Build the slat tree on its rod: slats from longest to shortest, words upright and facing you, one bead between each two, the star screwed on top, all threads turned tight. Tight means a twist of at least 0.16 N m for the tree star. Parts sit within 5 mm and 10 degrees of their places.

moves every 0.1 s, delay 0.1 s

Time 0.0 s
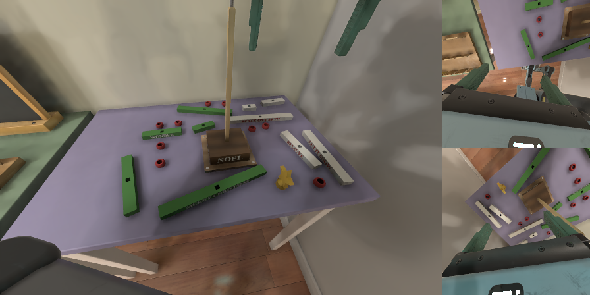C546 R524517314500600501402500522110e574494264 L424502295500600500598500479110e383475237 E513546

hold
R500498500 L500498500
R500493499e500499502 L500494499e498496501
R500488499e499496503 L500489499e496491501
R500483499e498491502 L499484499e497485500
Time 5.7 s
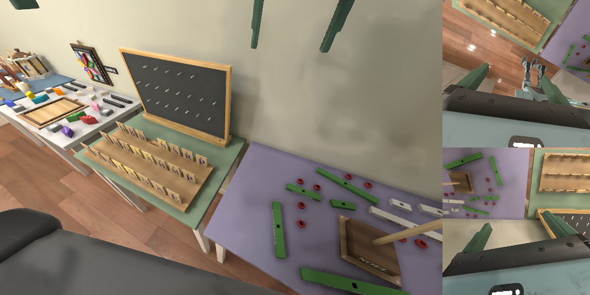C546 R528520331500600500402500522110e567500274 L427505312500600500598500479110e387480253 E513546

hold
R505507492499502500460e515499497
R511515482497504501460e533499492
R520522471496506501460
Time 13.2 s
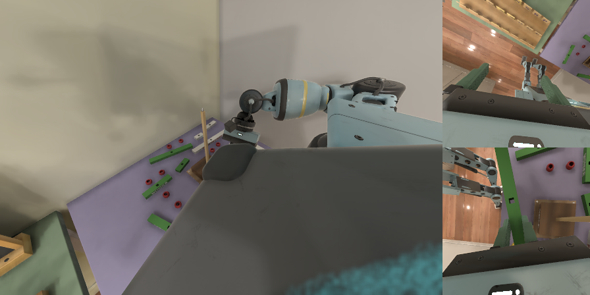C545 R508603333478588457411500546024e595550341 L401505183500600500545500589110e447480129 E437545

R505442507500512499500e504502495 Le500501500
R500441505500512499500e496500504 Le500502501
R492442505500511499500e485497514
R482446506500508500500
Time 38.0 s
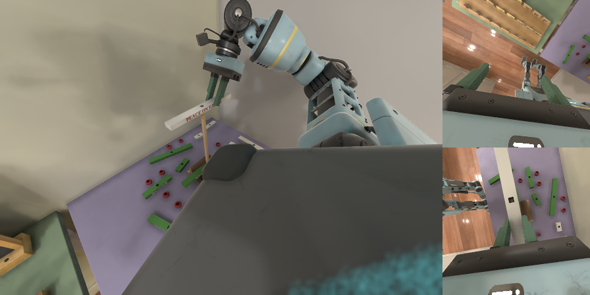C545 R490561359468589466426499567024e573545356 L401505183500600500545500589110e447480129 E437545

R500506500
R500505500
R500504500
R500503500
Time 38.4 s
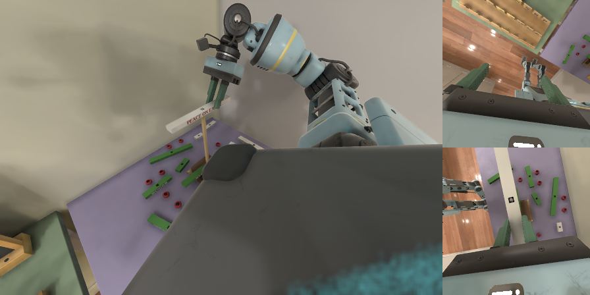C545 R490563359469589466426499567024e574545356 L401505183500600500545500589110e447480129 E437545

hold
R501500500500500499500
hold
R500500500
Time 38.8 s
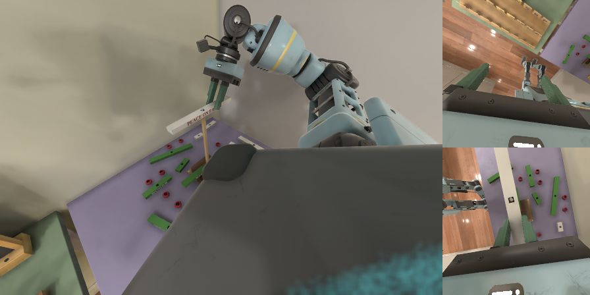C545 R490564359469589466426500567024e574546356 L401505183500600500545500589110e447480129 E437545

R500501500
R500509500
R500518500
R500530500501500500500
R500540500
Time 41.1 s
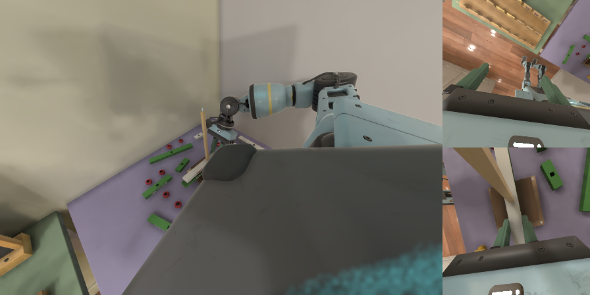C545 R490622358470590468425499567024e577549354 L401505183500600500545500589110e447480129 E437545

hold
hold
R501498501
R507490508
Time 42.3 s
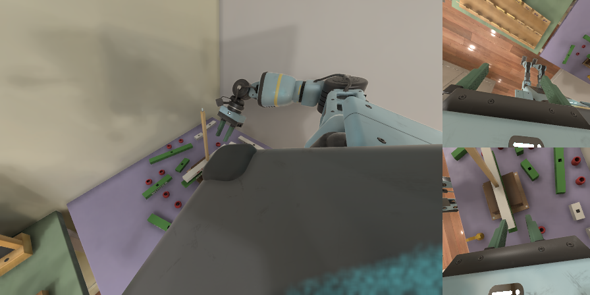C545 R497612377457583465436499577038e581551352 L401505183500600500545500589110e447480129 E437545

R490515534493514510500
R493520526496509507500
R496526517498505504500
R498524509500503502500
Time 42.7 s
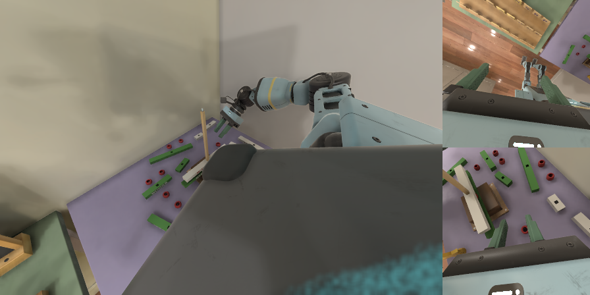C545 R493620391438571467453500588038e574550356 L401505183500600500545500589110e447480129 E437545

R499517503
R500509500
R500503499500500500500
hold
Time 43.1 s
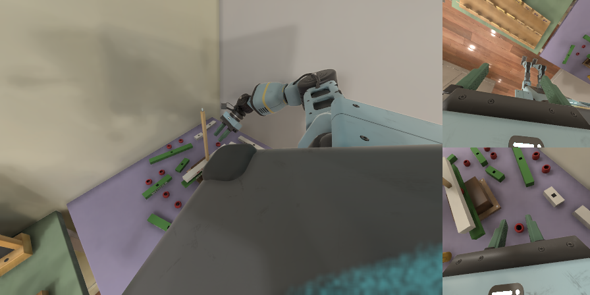C545 R492627393436570468455499589038e569550358 L401505183500600500545500589110e447480129 E437545

hold
R500507500
R500514500
R500518500
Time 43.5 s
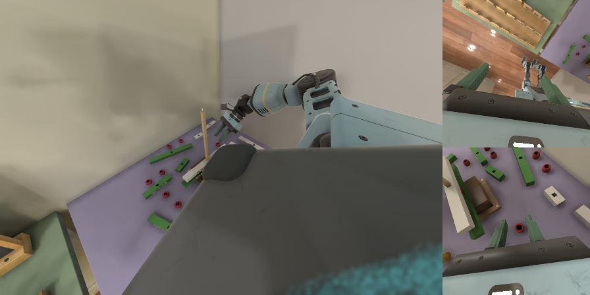C545 R492629393436570468455499589038e568550358 L401505183500600500545500589110e447480129 E437545

R500518500
R500516500
R500513500e493506501
R500508500
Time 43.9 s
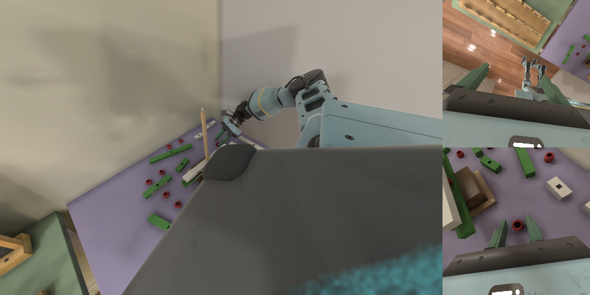C545 R492636393436570468455500589038e563551360 L401505183500600500545500589110e447480129 E437545

R500505500
hold
R500501500500500500474
hold
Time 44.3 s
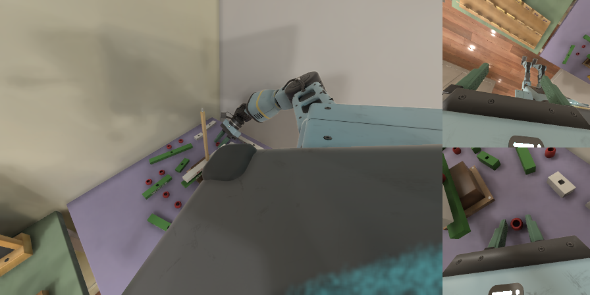C545 R492639393436570468455500589038e562553360 L401505183500600500545500589110e447480129 E437545

hold
hold
R500498500
R500488500
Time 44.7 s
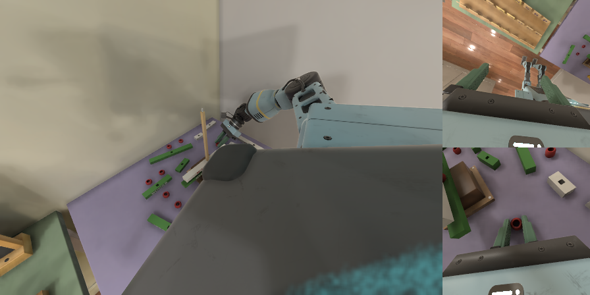C545 R492639393436570468455500589024e562553360 L401505183500600500545500589110e447480129 E437545

R499474499
R497458496500501500500
R496447492
R493443487499502500500
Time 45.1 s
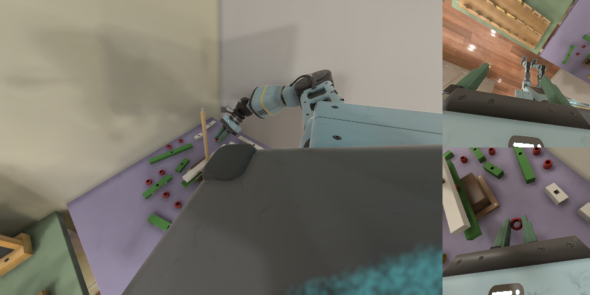C545 R492628392436570469456499590024e569550358 L401505183500600500545500589110e447480129 E437545

R490444481499503500500
R488446477500503501500
R487447474500503501500e519500489
R486448473499504500500e514502491
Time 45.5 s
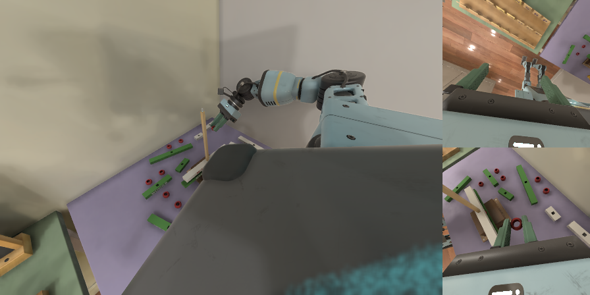C545 R487604385434570472460499591024e581548352 L401505183500600500545500589110e447480129 E437545

R486448473499505500500
R486448474499504500500
R486449473499504500500
R486449473500504500500
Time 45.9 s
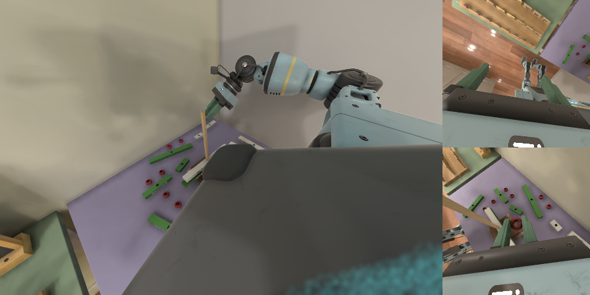C545 R481580373433570476466499594024e586547349 L401505183500600500545500589110e447480129 E437545

R487450474500503500500
R489457475
R492466475499501500500
R496482475
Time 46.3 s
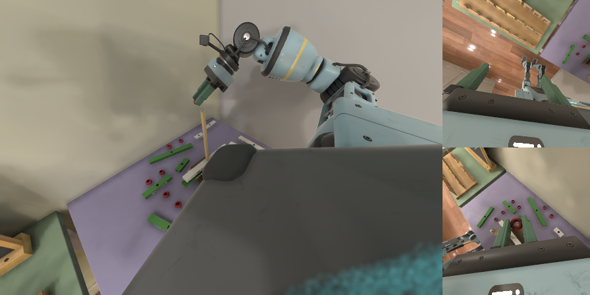C545 R476559362431570479470499595024e583545351 L401505183500600500545500589110e447480129 E437545

R500495475500501501500e503504499
R503504480
R503506488
R502505494
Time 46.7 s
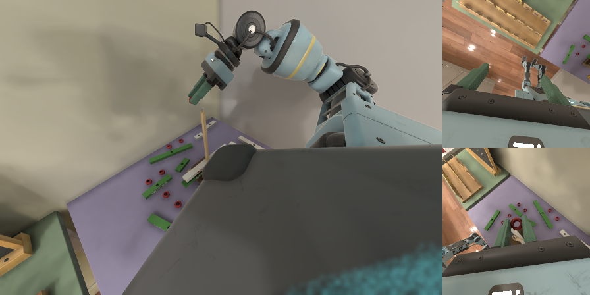C545 R475555351430569480471499596024e584546351 L401505183500600500545500589110e447480129 E437545

hold
R500501500
hold
hold
hold
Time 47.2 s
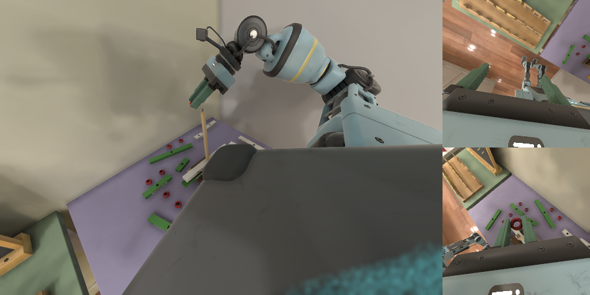C545 R476556350431569480471499596024e585546350 L401505183500600500545500589110e447480129 E437545

R501500500
R504500500
R505499500500500499500
R506499501
R506500501
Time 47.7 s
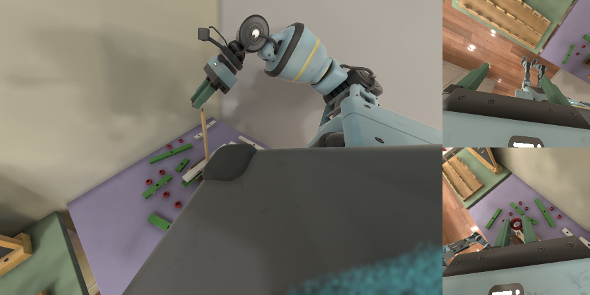C545 R477556350431570480471500596024e585547349 L401505183500600500545500589110e447480129 E437545

R506500500
R505499500
R505499500
R505501501
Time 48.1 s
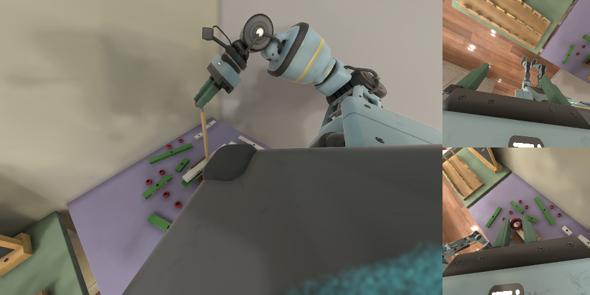C545 R480556350431570480471500596024e587547348 L401505183500600500545500589110e447480129 E437545

R504503500
R503504500
R502505500
R500506500
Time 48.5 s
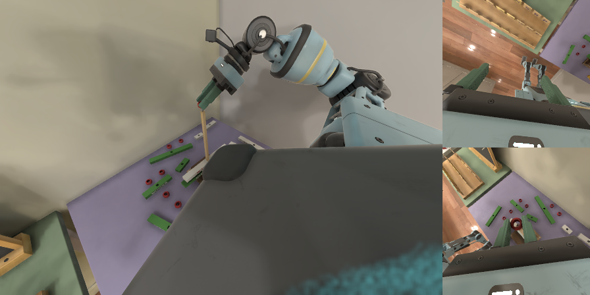C545 R481557350431570480471500596024e589547347 L401505183500600500545500589110e447480129 E437545

R500506500
R500506500
R500506500
R500506500
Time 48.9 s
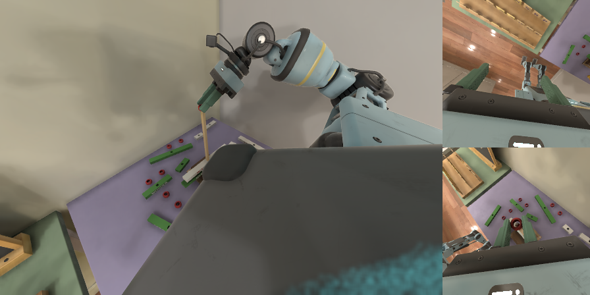C545 R481559350431570480471500596024e590548346 L401505183500600500545500589110e447480129 E437545

R500505500
R500505500
R500506500
R500505500
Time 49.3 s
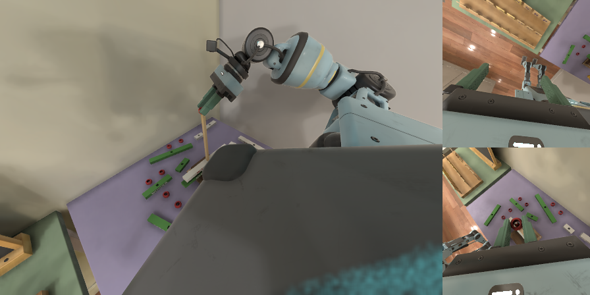C545 R481562350431570480471500596024e591548345 L401505183500600500545500589110e447480129 E437545

hold
hold
hold
R500508500
R500518500
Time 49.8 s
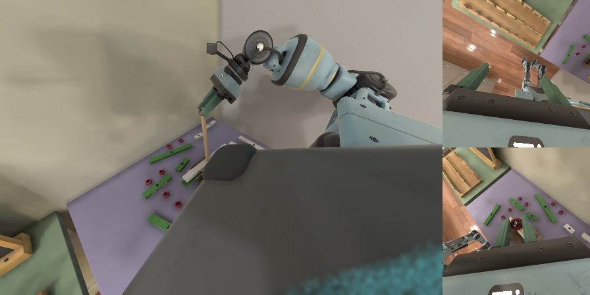C545 R481563350431570480471500596024e591548345 L401505183500600500545500589110e447480129 E437545

R500529500e505505496
R500537500
R500545500
R500552500
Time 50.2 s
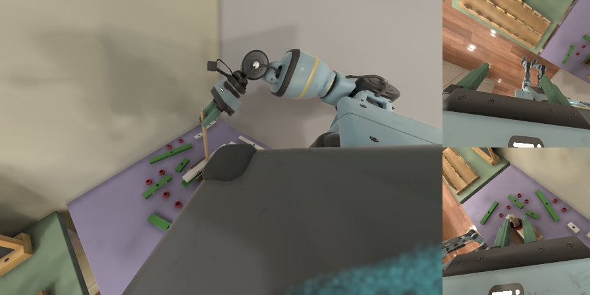C545 R481575350431570480471500596024e593549343 L401505183500600500545500589110e447480129 E437545

R501552500
R501548500e497501502
R500543500e496503504
R500538500
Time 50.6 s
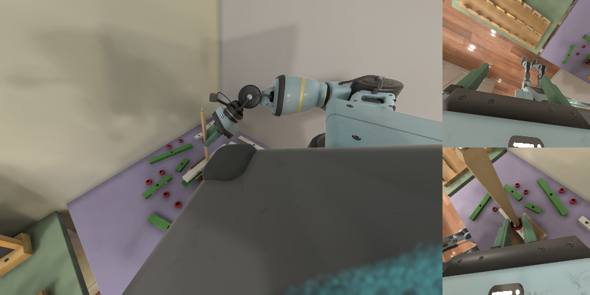C545 R482597350431570480471500596024e594548343 L401505183500600500545500589110e447480129 E437545

R500532500
R501528500
R500522500
R500517500
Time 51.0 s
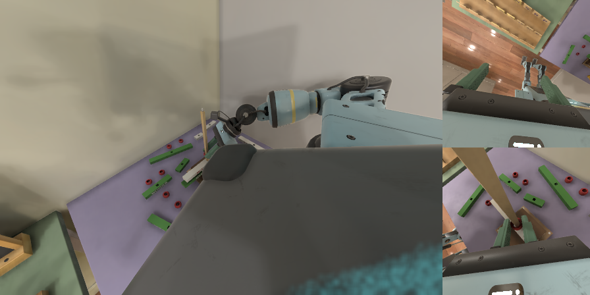C545 R482612350431570480471499596024e591549345 L401505183500600500545500589110e447480129 E437545

R500511500
R500506500
R500503500
hold
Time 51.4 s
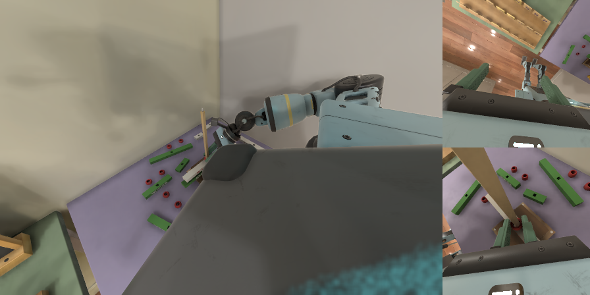C545 R482617350431570480471499596024e589549347 L401505183500600500545500589110e447480129 E437545

hold
R500500500499500500514
hold
hold
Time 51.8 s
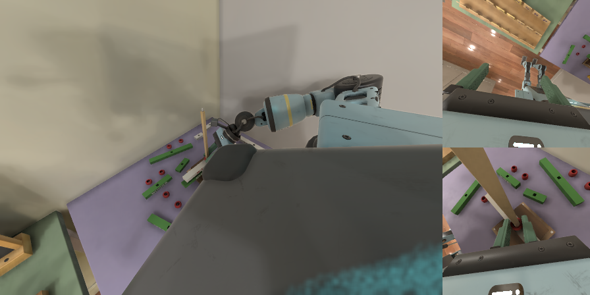C545 R482617350431570479471500596031e589549347 L401505183500600500545500589110e447480129 E437545

hold
R502499501
R510493503
R520484506e521503482
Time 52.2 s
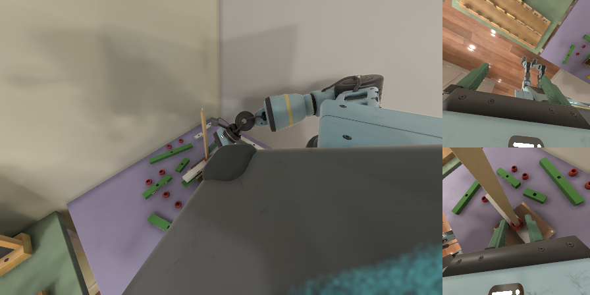C545 R483617350431570479471500596038e589549346 L401505183500600500545500589110e447480129 E437545

R527474508e528504474
R529468508e526502473
R520467505e518500480
R509469503e511499488
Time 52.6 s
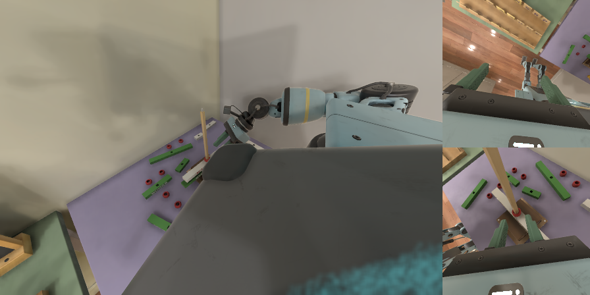C545 R494605354431570479471500596038e599550337 L401505183500600500545500589110e447480129 E437545

R502476501e503499496
R500484500500500500500e502498498
R499491500e500498500
Re500501500
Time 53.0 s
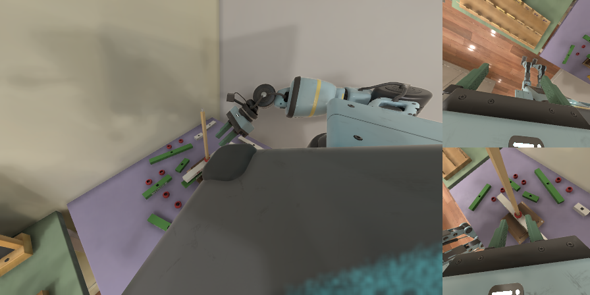C545 R495596354431570480471500596038e602549333 L401505183500600500545500589110e447480129 E437545

hold
hold
B500500499
B500500489
B501500473
